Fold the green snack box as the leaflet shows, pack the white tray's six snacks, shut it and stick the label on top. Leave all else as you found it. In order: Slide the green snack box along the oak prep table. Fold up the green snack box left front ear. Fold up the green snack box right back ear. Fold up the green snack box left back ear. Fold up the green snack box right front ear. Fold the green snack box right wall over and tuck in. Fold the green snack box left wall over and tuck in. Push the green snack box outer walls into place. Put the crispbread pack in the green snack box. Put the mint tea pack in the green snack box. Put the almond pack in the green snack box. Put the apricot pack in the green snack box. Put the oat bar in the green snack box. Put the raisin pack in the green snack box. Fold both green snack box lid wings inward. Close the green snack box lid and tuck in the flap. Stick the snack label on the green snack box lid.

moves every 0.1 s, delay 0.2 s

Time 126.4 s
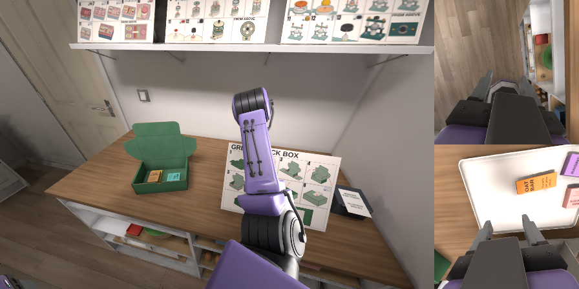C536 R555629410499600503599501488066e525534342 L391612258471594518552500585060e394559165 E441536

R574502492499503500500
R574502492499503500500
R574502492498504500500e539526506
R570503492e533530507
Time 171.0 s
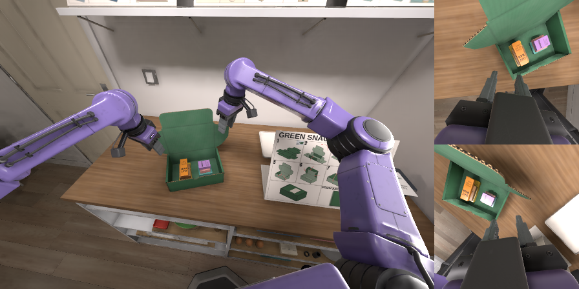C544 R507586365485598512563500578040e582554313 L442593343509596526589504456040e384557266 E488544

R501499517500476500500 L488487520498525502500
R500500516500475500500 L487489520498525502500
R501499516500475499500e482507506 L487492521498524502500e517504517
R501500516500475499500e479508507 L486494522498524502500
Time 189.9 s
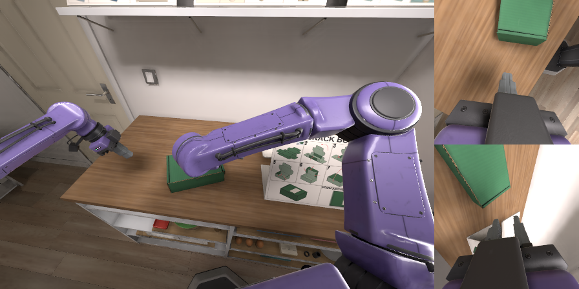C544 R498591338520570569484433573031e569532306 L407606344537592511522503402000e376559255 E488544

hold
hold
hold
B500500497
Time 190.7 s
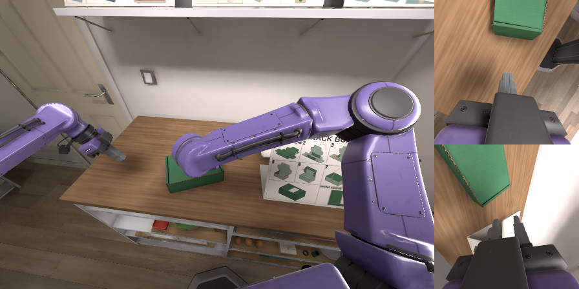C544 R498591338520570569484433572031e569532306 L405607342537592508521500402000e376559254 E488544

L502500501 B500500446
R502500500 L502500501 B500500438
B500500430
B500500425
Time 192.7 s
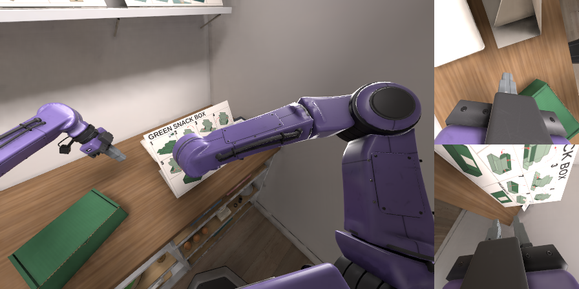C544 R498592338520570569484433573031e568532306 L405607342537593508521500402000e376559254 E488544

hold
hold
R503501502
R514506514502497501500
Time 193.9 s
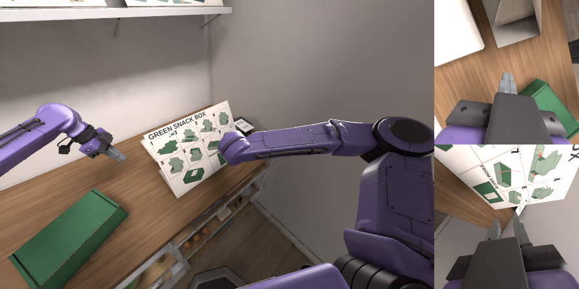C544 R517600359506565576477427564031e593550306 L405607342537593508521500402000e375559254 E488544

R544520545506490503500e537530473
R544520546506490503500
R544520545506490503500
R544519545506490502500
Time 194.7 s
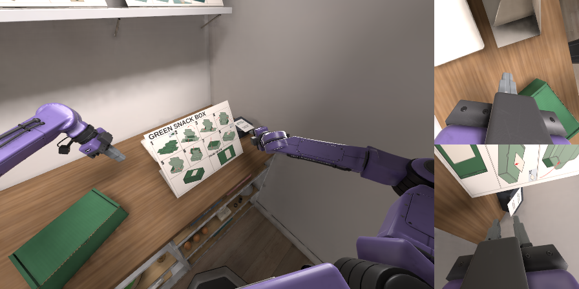C544 R545614388486554583469418548031e615566291 L405607342537593508521500402000e376559254 E488544

R505529550503496501500
R496522537
R495513521
hold
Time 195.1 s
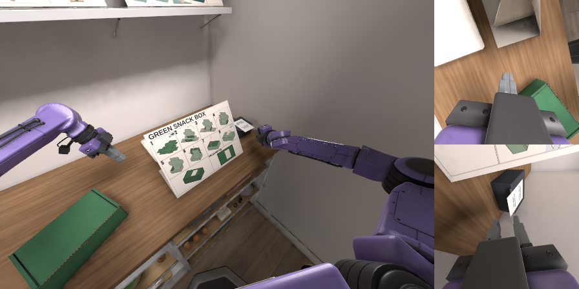C544 R552623405480550584468416543031e613568294 L405607342537593508521500402000e375559254 E488544

R499499501
hold
hold
hold
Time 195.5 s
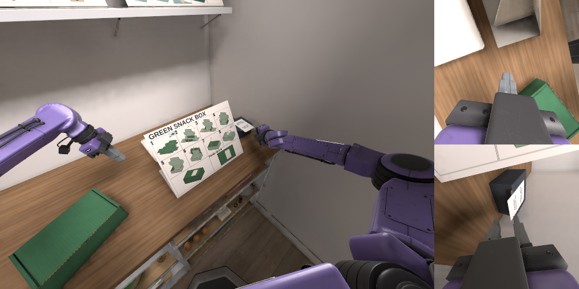C544 R551625408479550584468415542031e609569298 L405607342537593508521500402000e375559254 E488544

hold
hold
R500500501
R500500501
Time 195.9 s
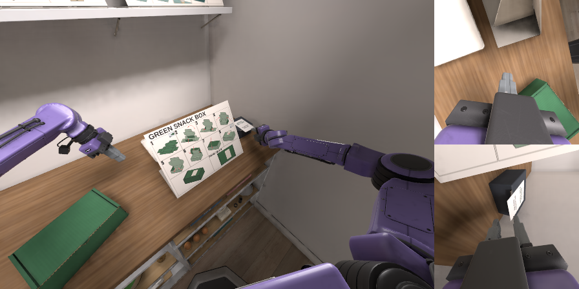C544 R551625408479550584468415542031e610569298 L405607342537593508521500402000e376559254 E488544

hold
hold
hold
R497502509
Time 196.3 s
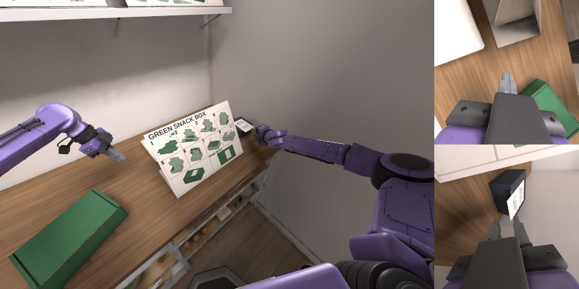C544 R551625408479550584468415542031e609569298 L405607342537593508521500402000e376559254 E488544

R495506518500501500500
R492509526e479506519
R490509528
R487507528
R486505525
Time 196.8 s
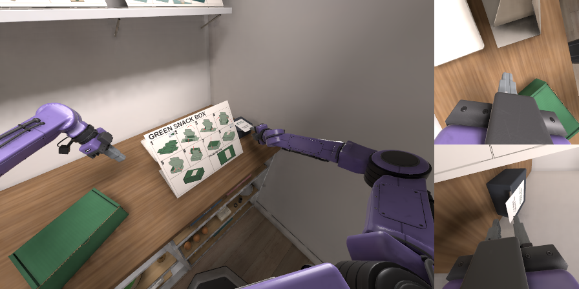C544 R549626413480550584468415542031e605570302 L405607342537593508521500402000e375559254 E488544

R489503517
hold
hold
R500500500
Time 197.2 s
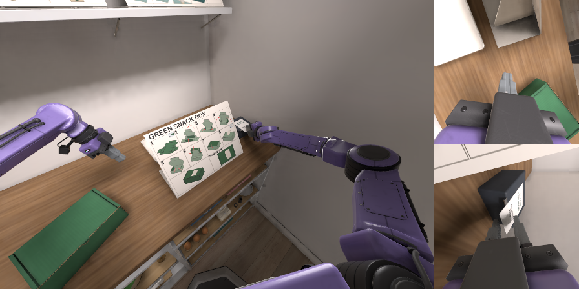C544 R545629421480550584468415542031e597571308 L405607342537593508521500402000e376559254 E488544

R500500500500500500470
hold
hold
hold
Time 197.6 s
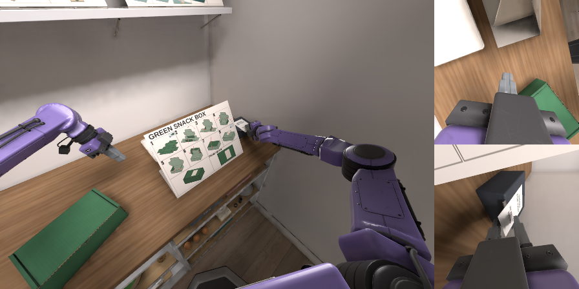C544 R545629422480550584468415542019e596571308 L405607342537593508521500402000e375559254 E488544

R501506499
R503487496
R506465491
R511443484
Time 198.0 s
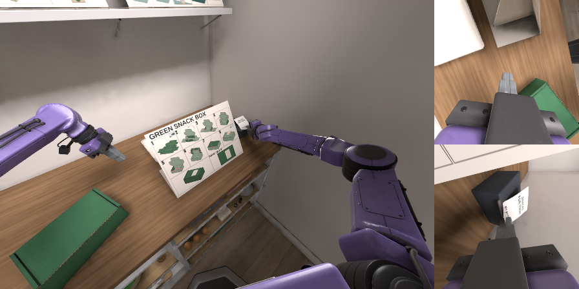C544 R545626422479548585469414541000e597572309 L405607342537593508521500402000e376560254 E488544

R514435476e526469477
R519445463497502499500e533478469
R523459451494505498500
R526473441492506497500
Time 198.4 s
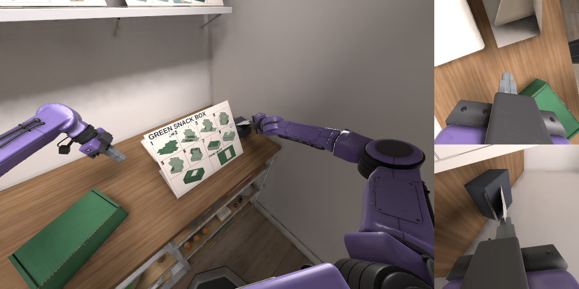C544 R547612418480549585468415542000e603563303 L405607342537593508521500402000e376559254 E488544

R525480435491507496500
R514484432490507495500
R498485433490508495500
R477486438490508496500
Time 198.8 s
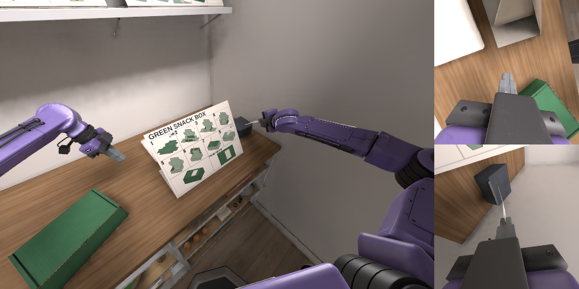C544 R555601401486555582469419549000e615560290 L405607342537593508521500402000e376559254 E488544

R462487445491508496500e492483506
R452487449491508496500e481475518
R448487451491507495500e473468523
R447487450491507495500e466462525
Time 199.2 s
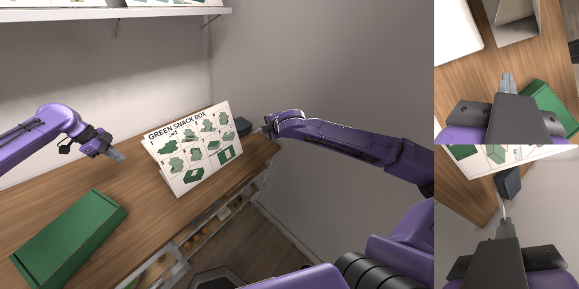C544 R551596380495564577470426560000e618558285 L405607342537593508521500402000e375559254 E488544

R447486450491507496500e459458524
R447486450491508496500
R447487450491508496500
R447487450491508496500
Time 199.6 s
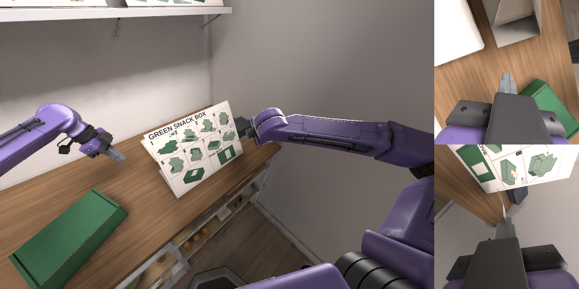C544 R535592364504571570472433569000e609547292 L405607342537593508521500402000e376559254 E488544

R447487449491507496500e439454507
R447487449491507496500e436457502
R447486449491507496500e435461497
R447486449491507496500e433465491
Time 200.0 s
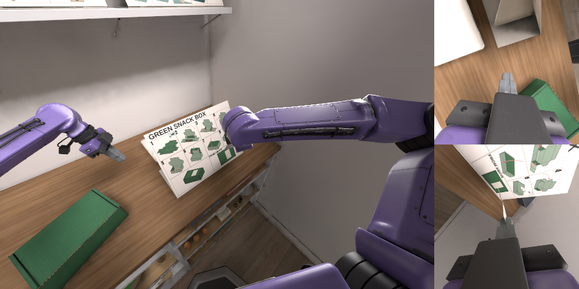C544 R518588348513577562475442577000e591531297 L405607342537593508521500402000e376559254 E488544

R449487452492507496500e437470487
R463491464494505498500
hold
R493499492
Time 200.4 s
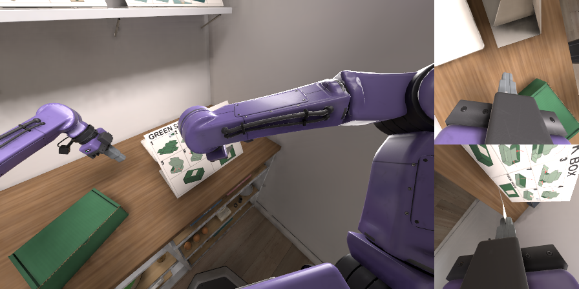C544 R501584332522582553479450584000e570519295 L405607342537593508521500402000e376559254 E488544

hold
hold
hold
B500500502
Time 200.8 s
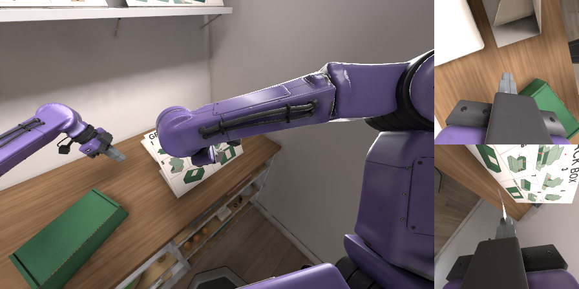C544 R496582327524583550481453586000e564517293 L405607342537593508521500402000e375559254 E488544

B500500509
B500500521
B500500533
L498500499 B500500543
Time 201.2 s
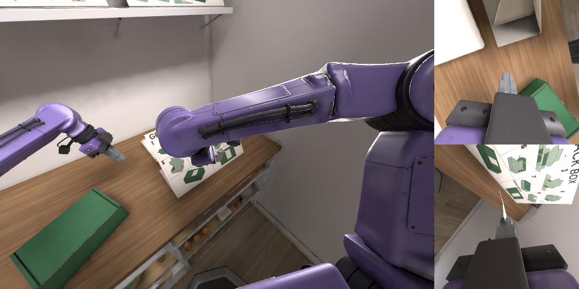C544 R496582327524583550481453586000e564517293 L405607342537593508521500402000e376559254 E488544

B500500552
R498500500 L498500498 B500500561
B500500569
B500500575
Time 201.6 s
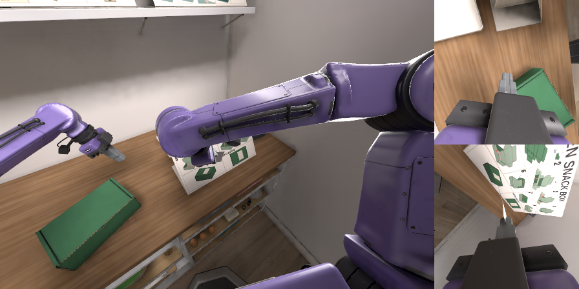C544 R496582327523583550481453586000e564517293 L405607342537593508521500402000e376559254 E488544

R499499499 L499500499 B500500579
B500500582
B500500584
B500500584
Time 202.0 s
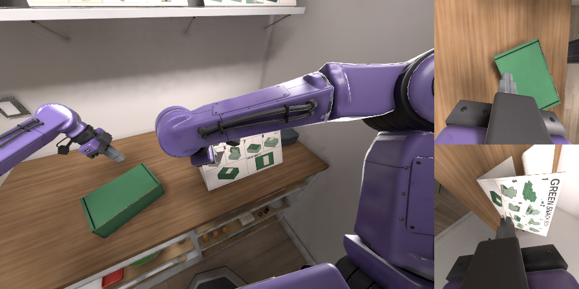C544 R496583327524583550481453586000e564517293 L405607341537593508521500402000e375559253 E488544

B500500582
B500500579
B500500574
B500500568
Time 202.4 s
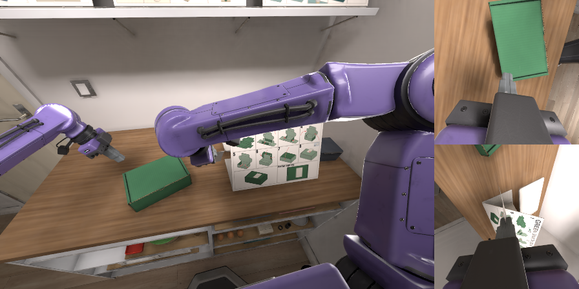C544 R495582327524583550481453586000e564517293 L404607341537592508521500402000e375560253 E488544

R501500500 L501499500 B500500560
B500500552
B500500542
R502500500 L502500501 B500500532
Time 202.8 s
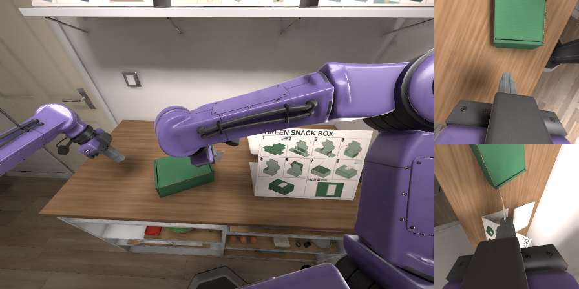C544 R495582327524583550481453586000e563517294 L405607341537592508521500402000e375559251 E488544

B500500520
L502500501 B500500509
R502500501 L502500501
hold
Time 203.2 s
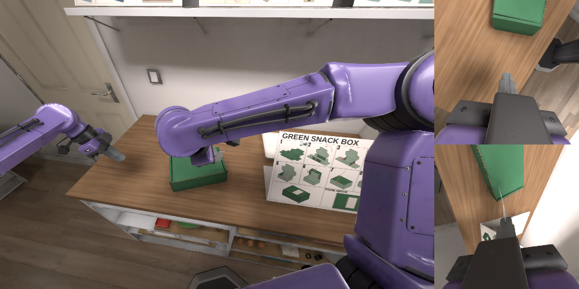C544 R496582327524583551481453586000e564517293 L405607342537592508521500402000e376559254 E488544

R501500500
hold
hold
R494511512507500502500 L521502507
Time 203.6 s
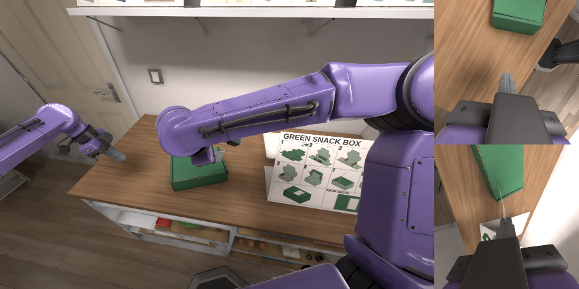C544 R496582327523583550481453586000e564517293 L405607342537593508521500402000e375559254 E488544

R488522525514499503500 L542504515
R483532535520499504500e477512514 L560506522
R481534539522499505500e473514515 L564507525500499500500
R480535538523499506500e470516515 L565508525
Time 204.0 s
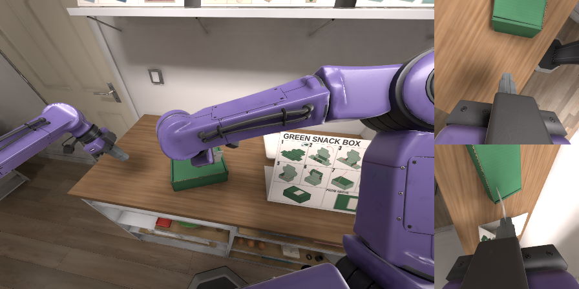C544 R494585330523580555482448583000e563518294 L410607344537592508521500402000e377559257 E488544

R479534537523499506500e466517514 L565507524
R479534536523498505500e463519513 L566507523501499500500
R481531535522498505500e463520511 L566507524
R486523525516498504500 L566507525
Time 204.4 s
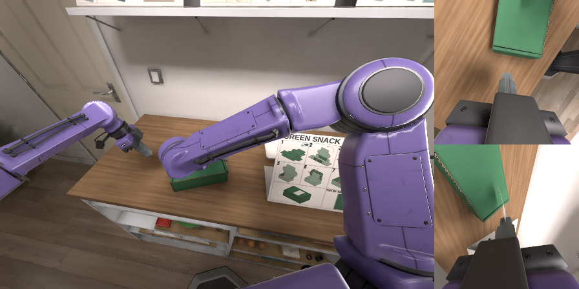C544 R488596342519565573485428568000e553522299 L431610351537593508522499402000e385558267 E488544

L563507524500499500500e542504531
L546505516
L526502508
R500500499
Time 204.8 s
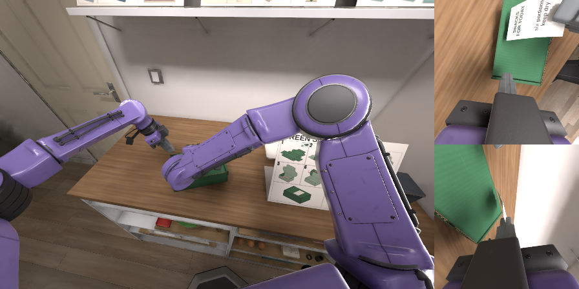C544 R483604352515550585487416552000e543528301 L454612360537593508523499403000e401558280 E488544

L501500501501500500500
L499500500
hold
hold
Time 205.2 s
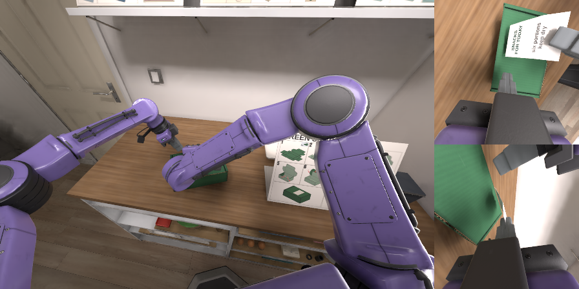C544 R483604352514550585488415552000e543528302 L458612362536593508523500403000e402558281 E488544

hold
R501500500
hold
L500499500
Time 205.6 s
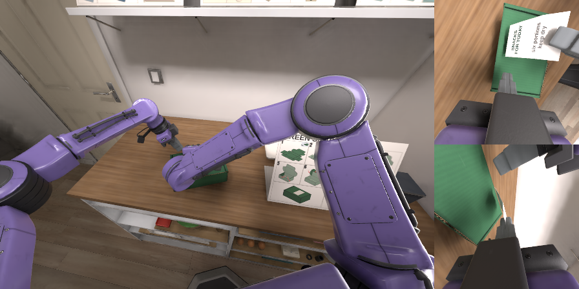C544 R483604352514550585488415552000e543528301 L458612362536593509523500403000e402558281 E488544

hold
hold
R500500499
hold
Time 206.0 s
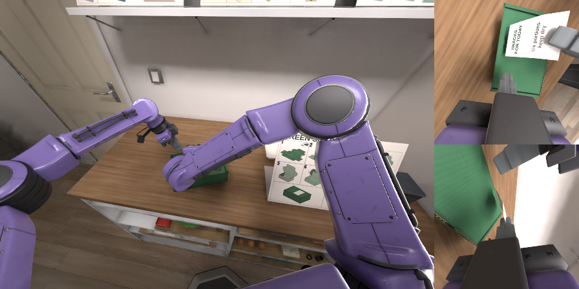C544 R483604352514550585488415552000e543528301 L458612362536593509523500403000e402558281 E488544

R500507499 L510502502
R499518499500501500500 L527507506
R500530497 L545511510
R501535492e483514506 L555514513
R503536487e484515505 L554518513e542513519
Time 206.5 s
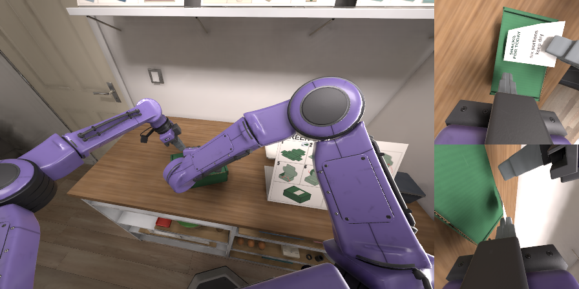C544 R483608352515550585488415552000e542528302 L463613363536593509523500403000e404558282 E488544

R504535483e484514504 L546526510
R504530485e486512502 L533530507
R502518490 L518529504
R500509495500500500514 L507521502
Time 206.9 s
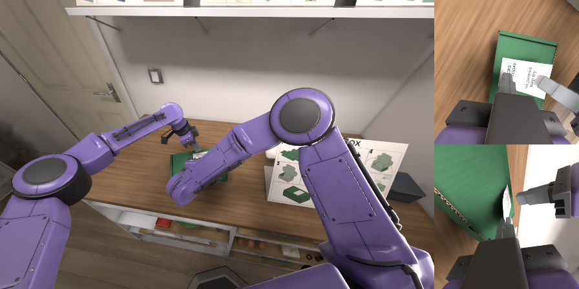C544 R484619348515550585488415552000e536533303 L479620367536593508523499403000e417561288 E488544

R500502499500500500512
L500504500
hold
R502498493
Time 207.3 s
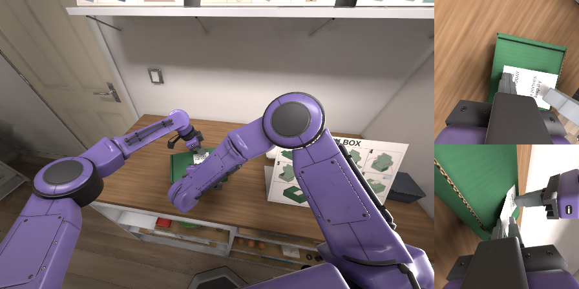C544 R484623346515550585488415552013e534535303 L482626368536593509523500403000e421565290 E488544

R505494479
R508495464e495486488
R510502455e489488486
R510517459e481499490
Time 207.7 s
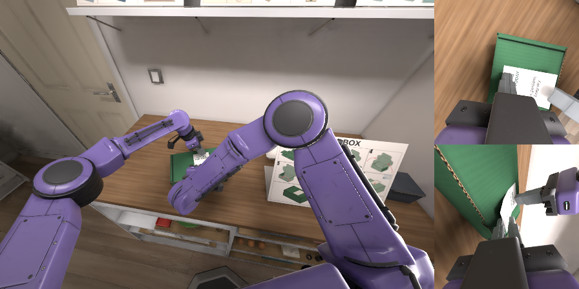C544 R485621341515550585488415552012e533532301 L482626368536593509523500403000e421565290 E488544

R507534472e474515497
R503539489500500500488e479526507
R499531505e489526511
R497517512e499517510 L502503492
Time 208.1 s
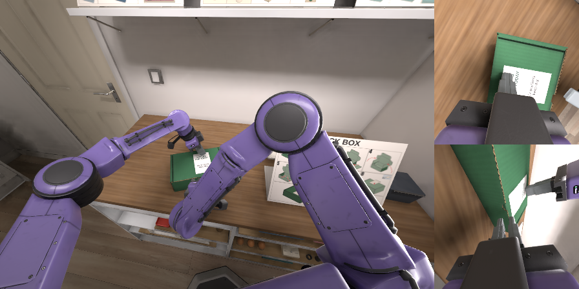C544 R488628331515550585488415551012e529532299 L482626368536593509523500403000e421566290 E488544

L505503479
R499502505 L509503464
L510503453
L512502448e471485487
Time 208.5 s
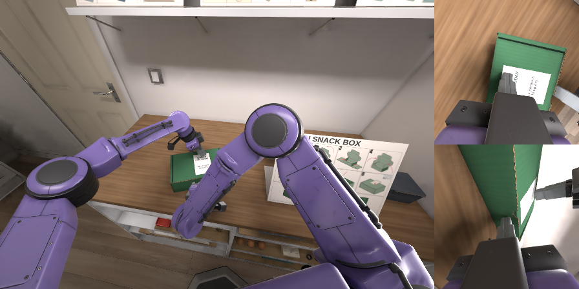C544 R487634333515550585488415551000e526539302 L483626364536593509523501403000e419564289 E488544

L511502448
L510502458
L506501474
hold
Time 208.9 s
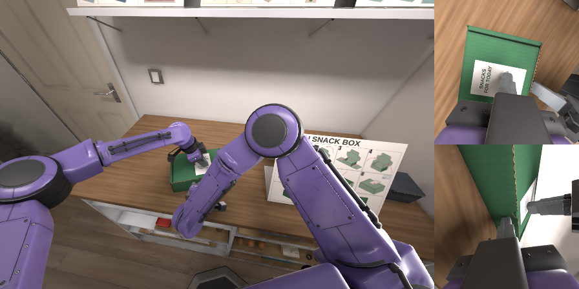C544 R487634333515550585488415551000e526539302 L487627349536593510523501403000e410559286 E488544

L501500496
hold
hold
hold
hold
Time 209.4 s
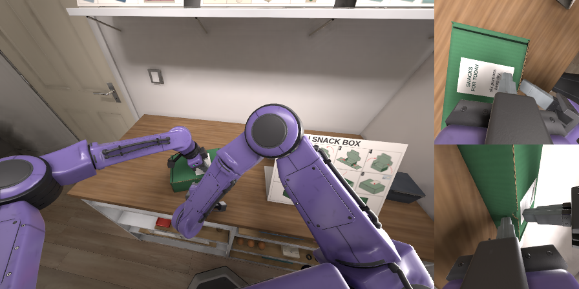C544 R487634333515550586488415551000e526539302 L488627344536593509523500403000e408557284 E488544

hold
R499500500 L500501501
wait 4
R506487493 L495485499
R512473488500500500540e516477493 L488471498500500500540
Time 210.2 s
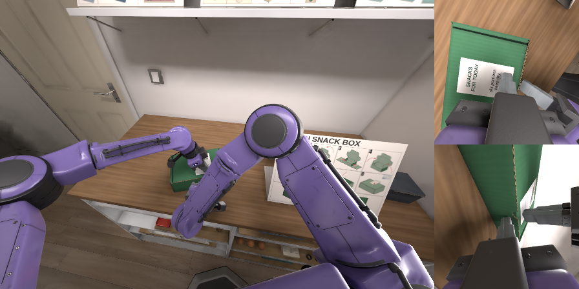C544 R487634333515550585488415551000e526539302 L488627344536593509523500403000e408557284 E488544

R522459494499500500540e535467495 L474464497500500500540
R529454506497499500540e556467500 L461469496500500500540
R533457519491497501523e581474506 L452476496500500500526
R534464527485495502500e599486508 L447480497
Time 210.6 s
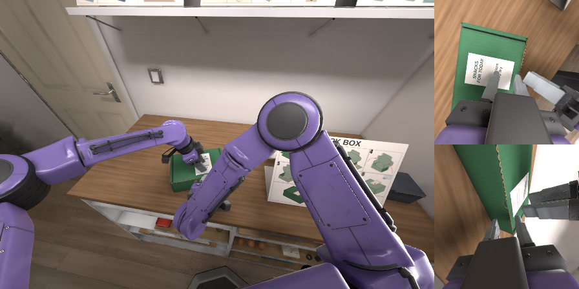C544 R491625331515550585488415552047e531533301 L483619344536593509523500403043e405554282 E488544

R534470530480493503500e607499505 L446482497
R534473530478492503500e605509498 L446481497
R534473529478491503500e596517491 L446481496
R532474527479491503500e580520486 L448481495
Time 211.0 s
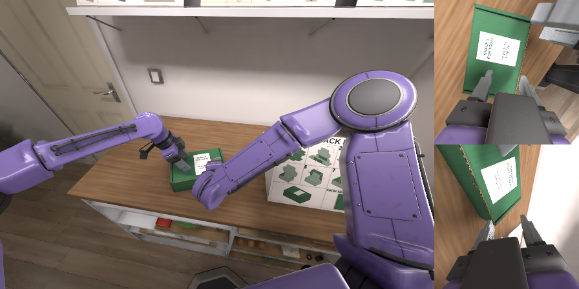C544 R502613339509564576486425565060e559527303 L466612342537593509523500403060e394552273 E488544

R523481520485493502500e553516488 L462487497
Re527509493 L479493498
hold
R501499501
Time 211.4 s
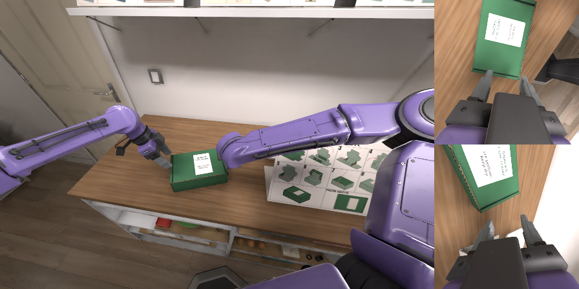C544 R511606347500579561482440578060e587532300 L451606341537593509523500403060e386552266 E488544

hold
hold
hold
hold
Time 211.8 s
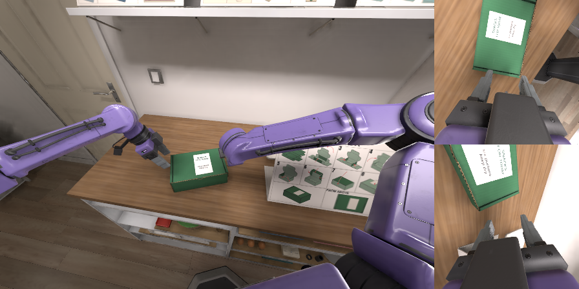C544 R512605348500580560481441579060e590533299 L450606341536593509523500403060e385552265 E488544

hold
hold
hold
L500500500
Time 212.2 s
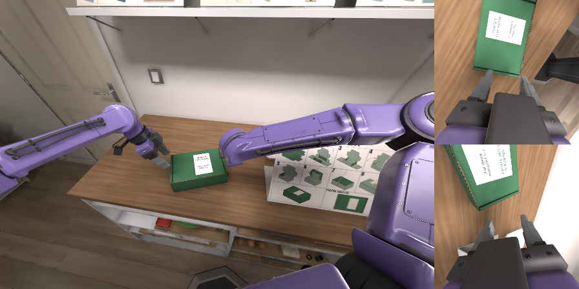C544 R512605348500580560481441579060e589533299 L450606341536593509523500403060e385552265 E488544

hold
hold
hold
hold
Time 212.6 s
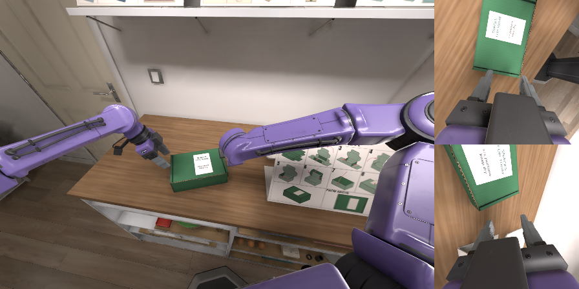C544 R512605348500580560481441579060e589533299 L450606341536593509523500403060e385552265 E488544

done
